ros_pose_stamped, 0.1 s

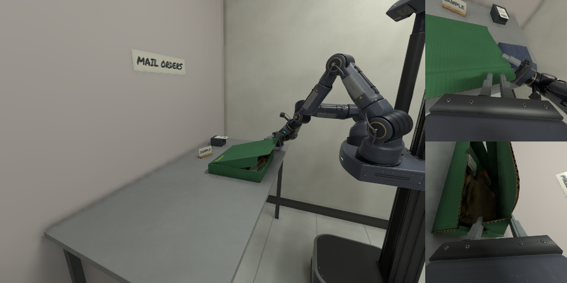R 614 -209 118, 68 71 -20, 28 0 96, 55. L 529 -115 206, 62 -47 -62, -32 -88 34, 17. Base. Camera 348 1212 520, 44 -86 -27, -89 -45 -2
right_pose: {position: {x: 0.6145, y: -0.2086, z: 0.1178}, orientation: {x: 0.360, y: 0.687, z: 0.607, w: 0.174}}
right_gripper: {position: 0.0551}
left_pose: {position: {x: 0.5288, y: -0.1148, z: 0.2058}, orientation: {x: 0.896, y: -0.086, z: 0.370, w: 0.228}}
left_gripper: {position: 0.0168}
base: {forward: 0.0000, left: 0.0000, turn_left: 0.000}

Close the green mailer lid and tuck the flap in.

right_pose: {position: {x: 0.6144, y: -0.2089, z: 0.1177}, orientation: {x: 0.362, y: 0.687, z: 0.606, w: 0.173}}
right_gripper: {position: 0.0492}
left_pose: {position: {x: 0.5373, y: -0.1401, z: 0.2000}, orientation: {x: 0.898, y: -0.092, z: 0.357, w: 0.240}}
base: {forward: -0.0001, left: 0.0000, turn_left: 0.000}
